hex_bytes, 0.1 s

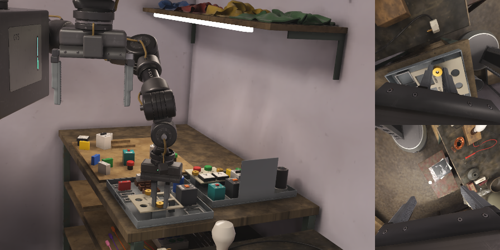R -158 180 849, 0 100 0, 99 0 17, 110. L -41 564 1283, 0 100 0, -99 0 15, 23. Camera 628, 2 25 97, 100 -7 0

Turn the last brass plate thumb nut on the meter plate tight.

8008008008008008000008008008008008028F6D3C
